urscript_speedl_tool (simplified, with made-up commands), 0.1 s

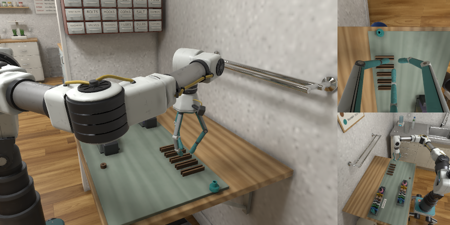R 55 430 732, -1 100 0, -100 -1 6, 31, tips 0 -22 200, 19 11 199, -19 11 199. Base. Camera 1332, 0 38 93, 100 0 0

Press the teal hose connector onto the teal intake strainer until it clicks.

speedl(in_tool([0.105, -0.185, 0.057, 0.00, 0.00, 0.00]), a=5)
rq_move(210)
set_thumb([0.000, 0.000, 0.000])
set_index([0.000, 0.000, 0.000])
set_middle([0.000, 0.000, 0.000])
set_base([0.000, 0.000, 0.00])
